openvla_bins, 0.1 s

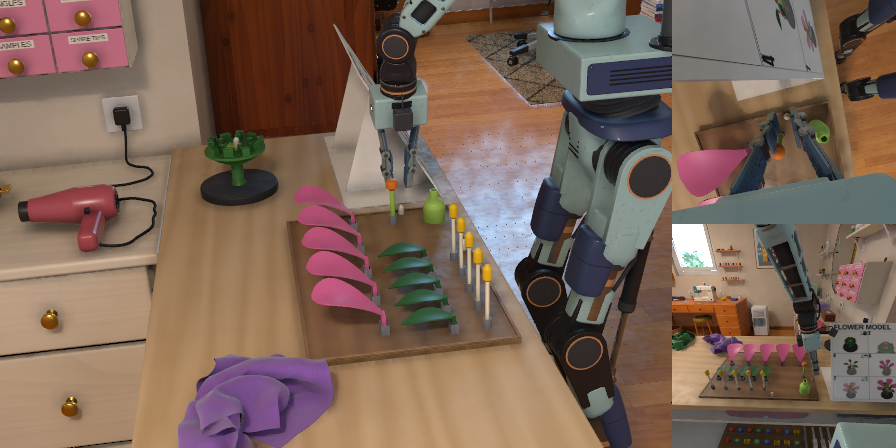R 116 -89 1736, 4 79 61, 99 -12 8, 22. Base. Camera 1527, -7 -90 -42

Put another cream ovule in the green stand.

128 131 130 128 128 128 41 128 128 128
